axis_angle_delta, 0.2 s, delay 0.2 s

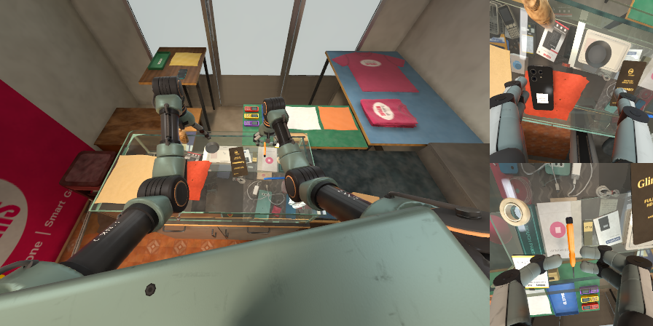R 602 -212 360, 1 2 -100, 28 96 2, 24, tips 0 -21 130, 12 19 130, -12 19 130. L 607 129 474, 0 0 -100, 0 -100 0, 126, tips 0 75 145, 12 -74 147, -12 -74 147. Base. Camera 123 -13 1014, 51 -10 -85, -19 -98 0

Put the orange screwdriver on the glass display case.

right position: 0.0 0.0 -1.8; rotation: 1.00 -0.09 0.00 0.5; gripper: 2.4; thumb: 0.0 0.0 -0.1; index: 0.0 0.0 0.0; middle: 0.0 0.0 0.0
left position: 0.0 0.0 0.0
